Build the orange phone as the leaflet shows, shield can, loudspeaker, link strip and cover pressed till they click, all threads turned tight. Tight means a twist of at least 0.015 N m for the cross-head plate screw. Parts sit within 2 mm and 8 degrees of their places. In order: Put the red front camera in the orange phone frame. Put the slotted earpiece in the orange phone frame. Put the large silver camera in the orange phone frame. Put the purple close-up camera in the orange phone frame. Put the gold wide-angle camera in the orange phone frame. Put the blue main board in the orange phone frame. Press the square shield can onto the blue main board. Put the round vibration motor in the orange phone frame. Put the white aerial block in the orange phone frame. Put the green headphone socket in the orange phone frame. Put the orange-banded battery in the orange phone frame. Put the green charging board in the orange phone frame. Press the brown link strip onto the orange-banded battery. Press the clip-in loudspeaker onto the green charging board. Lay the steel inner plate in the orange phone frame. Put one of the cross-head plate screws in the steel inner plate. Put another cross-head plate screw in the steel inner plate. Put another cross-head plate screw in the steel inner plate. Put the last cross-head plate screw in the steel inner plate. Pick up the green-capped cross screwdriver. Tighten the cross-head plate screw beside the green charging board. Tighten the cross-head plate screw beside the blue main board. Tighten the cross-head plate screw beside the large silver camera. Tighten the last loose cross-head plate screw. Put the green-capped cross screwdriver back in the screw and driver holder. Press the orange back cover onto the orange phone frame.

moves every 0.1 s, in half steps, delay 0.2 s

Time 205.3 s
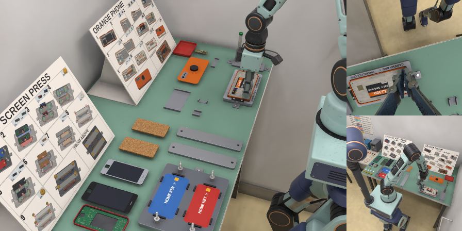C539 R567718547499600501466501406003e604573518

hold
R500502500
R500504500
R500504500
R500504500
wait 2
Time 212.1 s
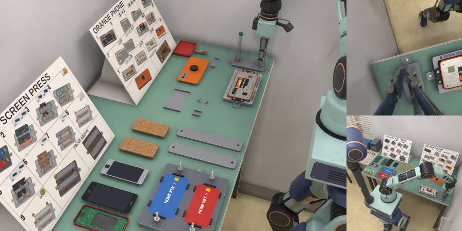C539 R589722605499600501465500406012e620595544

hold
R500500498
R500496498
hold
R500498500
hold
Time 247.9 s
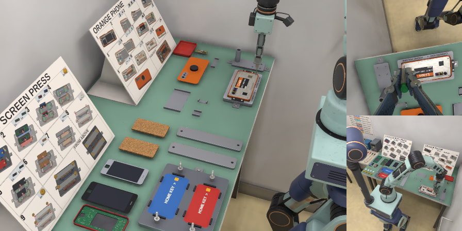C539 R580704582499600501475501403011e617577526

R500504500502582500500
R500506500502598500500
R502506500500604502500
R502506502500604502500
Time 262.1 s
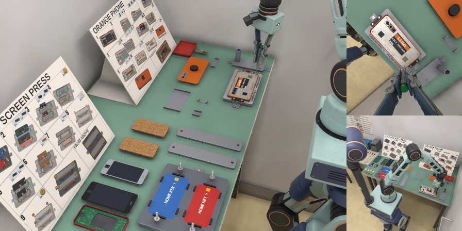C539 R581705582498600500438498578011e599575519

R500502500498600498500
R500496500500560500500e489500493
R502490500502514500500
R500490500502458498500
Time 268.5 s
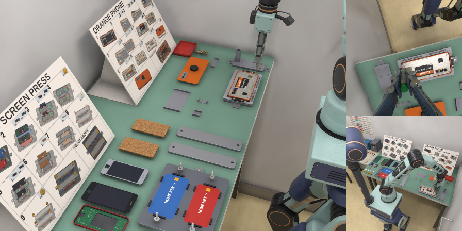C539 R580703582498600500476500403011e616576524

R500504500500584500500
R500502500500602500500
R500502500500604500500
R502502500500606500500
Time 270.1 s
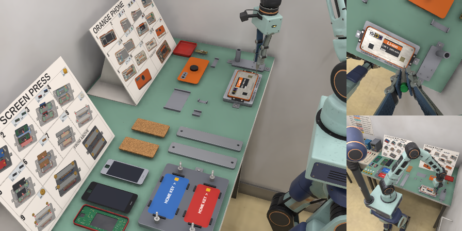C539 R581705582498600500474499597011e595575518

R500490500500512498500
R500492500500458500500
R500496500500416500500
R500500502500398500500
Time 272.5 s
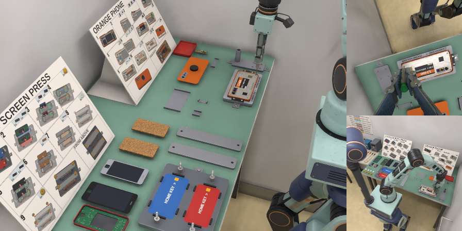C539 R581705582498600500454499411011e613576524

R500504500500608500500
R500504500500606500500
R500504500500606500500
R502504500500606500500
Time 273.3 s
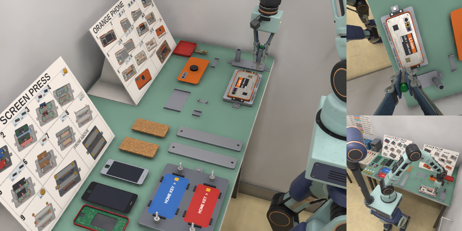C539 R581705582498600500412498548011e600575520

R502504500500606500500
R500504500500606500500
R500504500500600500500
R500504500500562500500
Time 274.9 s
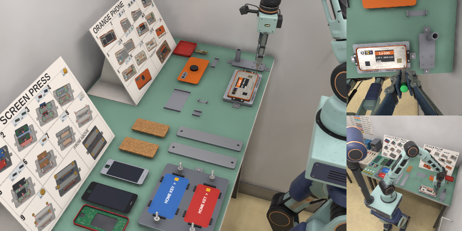C539 R581704582498600500506500600011e591576516

R500500500500396500500e537496513
R500500502500396500500
R500498502500398500500
R498498500500396500500
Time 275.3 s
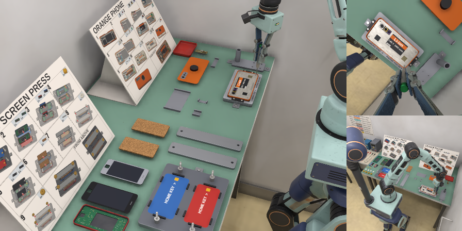C539 R581704582499600501433499575011e598575518

R498500500500396500500
R500500500500394500500
R500500500500394500500
R498500500500396500500
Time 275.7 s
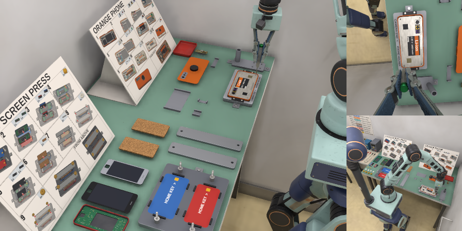C539 R581704582498600500400498506011e604574520

R498500500500396500500
R500500500500398500500
R500500500502398500500e533504511
R498500500502404500500
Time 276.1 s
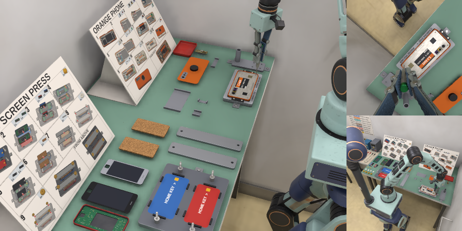C539 R581704582498600500427499432011e609575522

R500500498500438500500
R500500498
R500500500500498500500
hold
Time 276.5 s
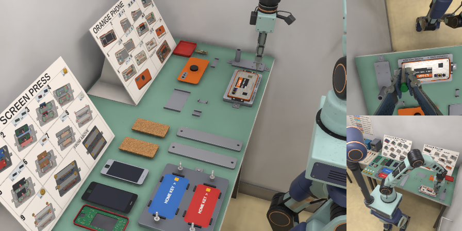C539 R580703582498600500483500401011e615576524

hold
hold
R500498500498500502500
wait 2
R500500500
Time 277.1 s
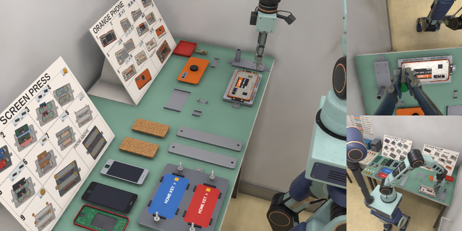C539 R580703582498600500484499401011e615576524

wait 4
R500502500
R500504500
R500504500
hold
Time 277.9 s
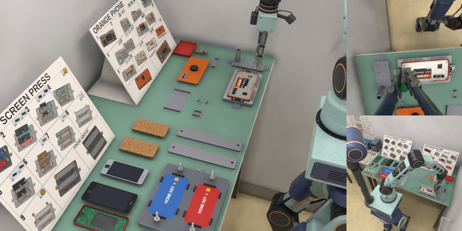C539 R581703582497600500484499401011e616576524

hold
R500502500
R500506500
R500506500
R500506500500506500500
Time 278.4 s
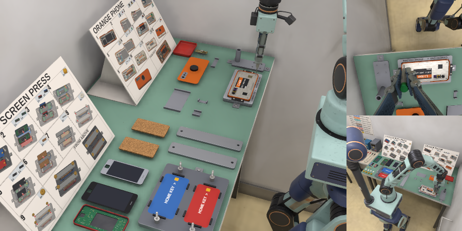C539 R581704582497600500484499401011e616576525

R500504500500538500500
R500504500500572500500
R500504500498586500500
R500504502498588500500
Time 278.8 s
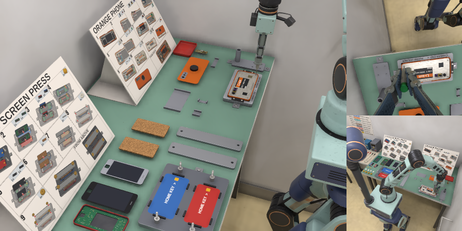C539 R581705582497600500472499404011e614576525

R500504500498590500500
R500504500498590498500
R500504500498590498500
R502504500498586500500
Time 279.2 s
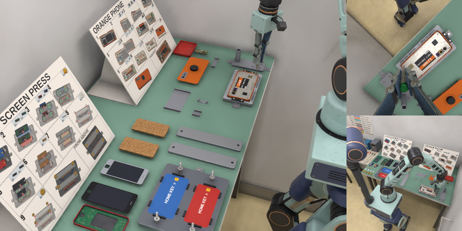C539 R581705582497600499419497441011e609575523

R502504500500554500500
R500504500
hold
hold
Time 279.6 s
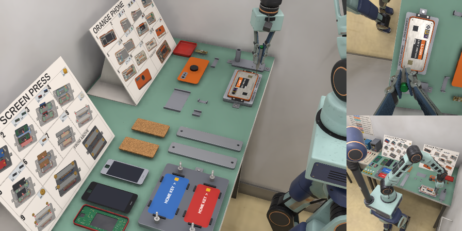C539 R581705582497600499400497493011e604575522

R500500500
R500496500
R500494500
hold
hold
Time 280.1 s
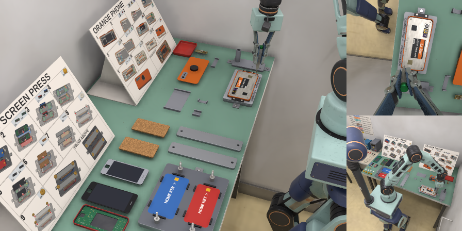C539 R581705582497600499400497494011e604575521

R500500500500508500500
R500508500500522500500
R500508500498550500500
R502504500498570500500e488502497
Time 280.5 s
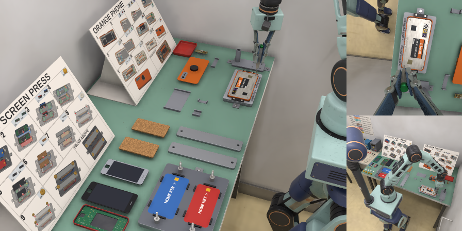C539 R581704582497600500400497495011e604575521

R500504500500550500500
hold
hold
R500504500
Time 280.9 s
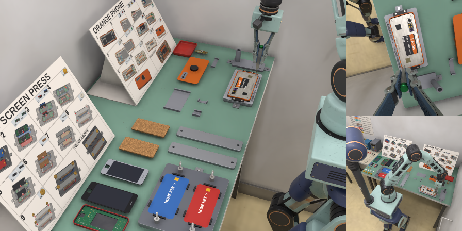C539 R581705582497600499406497534011e602575521

hold
R500504500500498500500
R500504500500484500500
R500502500500472498500
R500500500500480500500
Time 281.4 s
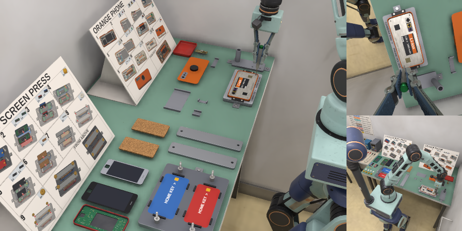C539 R581705582497600499406497535011e602575520

R500496500500492500500
R500492500
R498488498500496500500
R495484490500480500500
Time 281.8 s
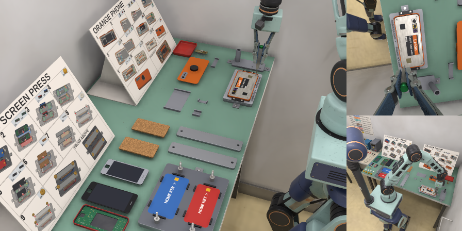C539 R581705582497600499403497522011e603575521

R492482477500460500500
R484486458500440500500
R475490442502428500500
R468494429502420498500
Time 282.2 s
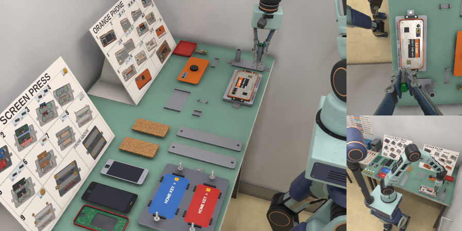C539 R580702580497600499400497507011e604573518

R467498423500418498500
R465502421498416500500
R469504425498420500500
R472506435500424500500
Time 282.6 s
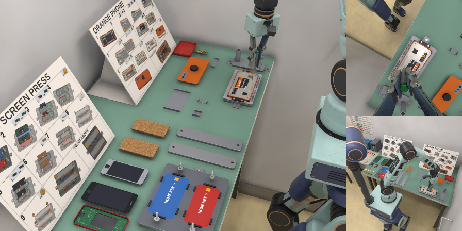C539 R573700565498600500414499449011e605568510

R477510448500432500500
R485514467498450500500
R493516483498466500500
R497510494500482502500
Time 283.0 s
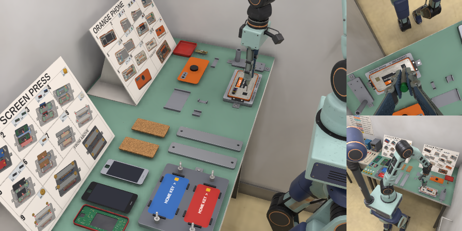C539 R567702550499600500456500410011e606566505

hold
hold
R509500495500500498500
R515500489
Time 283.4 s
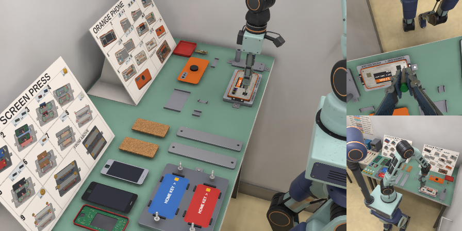C539 R566704548498600500471499404011e606566506

R513500493
hold
R500500500
hold
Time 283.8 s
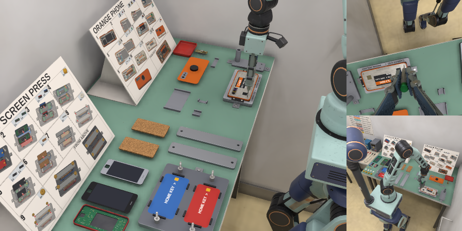C539 R568704547499600500471500404011e606566505

hold
R502504500
R502506500
R500506500e503502508
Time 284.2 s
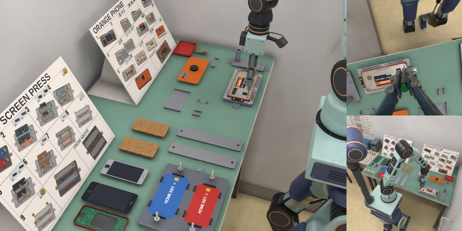C539 R568704547499600500471499404011e606566505

R500506502500508500500e501502508
R500506502500544500500e494502501
R500506502500582500500
R500506500502600500500
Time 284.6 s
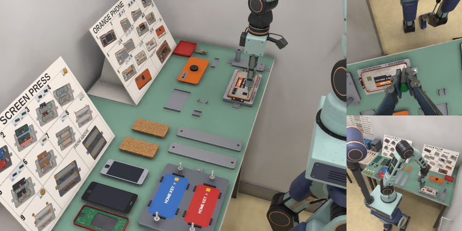C539 R568704547499600500468499405011e606566506

R500508500502604500500
R500508502500604500500
R502508502500604500500
R502508502500606500500
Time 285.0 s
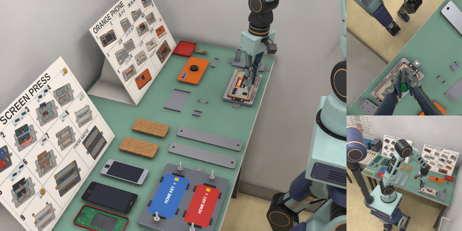C539 R568704547499600500415499447011e603566504

R502508500502602500500
R500508500502606498500
R500508500500604498500
R502508502500602500500
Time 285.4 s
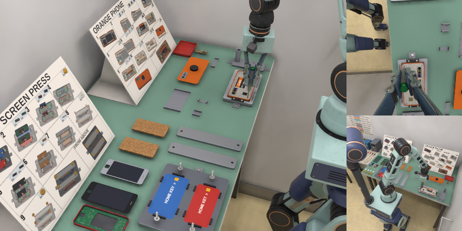C539 R569705547498600499403498523011e599566501

R502508500500604500500
R502508500500604498500
R502510500500606498500
R502510500500602498500e480504494
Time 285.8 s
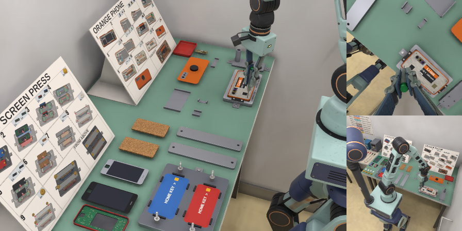C539 R569705547498600499446499584011e595566499

R502508500500598498500
R502504500500562498500
R502498500500516498500
R502496500500460498500
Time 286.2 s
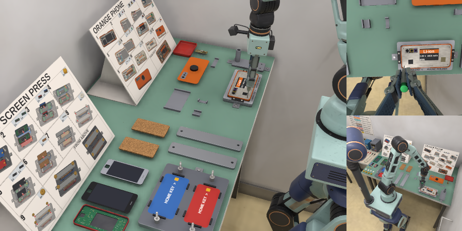C539 R569705547498600500520501598011e592566496

R500496502500416500500
R500498502500398500500
R500500500500396500500
R498500500500394500500
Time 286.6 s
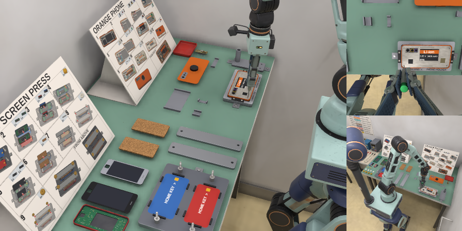C539 R569704547499600500497500600011e593566496

R498500500500396500500
R498498502500396500500
R500498500500396502500
R500500500500398500500
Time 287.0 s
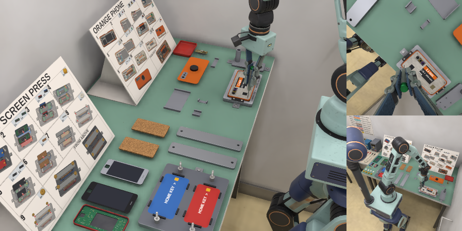C539 R569704547500600500427500568011e596565499

R500500500500394500500
R498500500500394500500e521500516
R500500500500396500500
R500500500500398500500
